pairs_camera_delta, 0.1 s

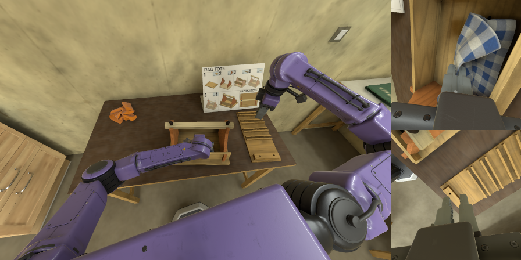R 279 -69 565, 0 57 82, 39 -75 53, 14. L 18 67 700, -1 -1 100, 0 100 1, 4. Base. Head -17 55. Camera 712, 0 -58 -82

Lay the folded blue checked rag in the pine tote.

R: position x=+0 y=+0 z=+0 | L: position x=+0 y=-13 z=+30 rotation rx=+6.0 ry=+0.4 rz=-0.3 grip=+2 | base forward=+0 left=+0 turn_left=+0.0 | head pan=+0.1 tilt=+0.0
